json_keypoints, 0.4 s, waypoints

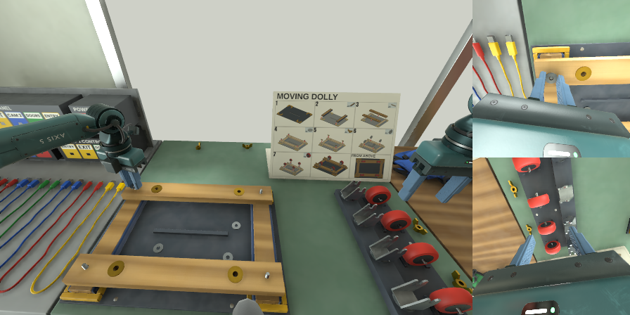R 421 -379 166, 0 0 -100, 1 100 0, 67. L 523 331 67, 0 0 -100, -25 -97 0, 22. Base. Camera 117 4 476, 80 4 -60, 5 -100 0
{"right": {"points": [420.5, -379.0, 285.8, 420.1, -422.7, 165.8, 421.4, -335.3, 165.8]}, "left": {"points": [522.6, 330.5, 186.8, 517.1, 310.5, 66.7, 527.9, 351.4, 66.9]}, "base": [0.0, 0.0, 0.000]}

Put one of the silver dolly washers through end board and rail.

{"right": {"points": [420.2, -378.9, 286.0, 419.9, -422.6, 166.0, 421.2, -335.2, 166.0]}, "left": {"points": [523.2, 327.2, 186.8, 520.0, 317.8, 66.8, 525.2, 337.6, 66.8]}, "base": [0.1, 0.0, 0.000]}
